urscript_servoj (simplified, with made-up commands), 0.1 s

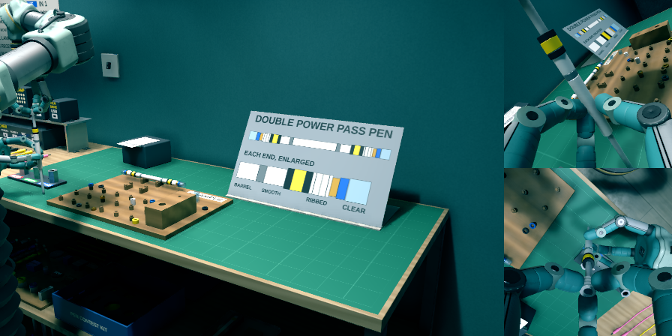R joints 106 -9 -85 69 -118 121 119, 464 140 221, 0 0 -100, -16 99 0, 9, tips 0 -13 131, 11 6 131, -11 6 131. L joints 54 69 -87 120 -116 -22 -81, 466 149 110, 54 -84 -1, -84 -54 1, 5, tips 0 16 147, 6 -5 144, -5 -6 143. Torso joints 289. Base. Camera -281 -974 446, 82 50 -29, 52 -85 0
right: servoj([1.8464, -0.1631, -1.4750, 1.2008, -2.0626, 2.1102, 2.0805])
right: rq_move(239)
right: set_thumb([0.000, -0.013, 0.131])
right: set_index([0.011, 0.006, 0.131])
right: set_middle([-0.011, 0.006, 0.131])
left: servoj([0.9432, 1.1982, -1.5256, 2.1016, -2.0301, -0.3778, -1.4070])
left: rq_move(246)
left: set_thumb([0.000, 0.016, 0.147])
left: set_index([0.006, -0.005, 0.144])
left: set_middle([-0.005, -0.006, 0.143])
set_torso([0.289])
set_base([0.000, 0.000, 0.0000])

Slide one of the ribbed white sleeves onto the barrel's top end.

right: servoj([1.8174, -0.1612, -1.4811, 1.2190, -2.0755, 2.0893, 2.1021])
right: rq_move(255)
right: set_thumb([0.000, -0.010, 0.129])
right: set_index([0.006, 0.003, 0.128])
right: set_middle([-0.006, 0.004, 0.128])
left: servoj([0.9421, 1.1970, -1.5294, 2.0976, -2.0324, -0.3753, -1.4066])
left: rq_move(255)
left: set_thumb([0.002, -0.006, 0.134])
left: set_index([-0.005, 0.007, 0.134])
left: set_middle([0.004, 0.007, 0.135])
set_base([0.000, 0.000, -0.0003])
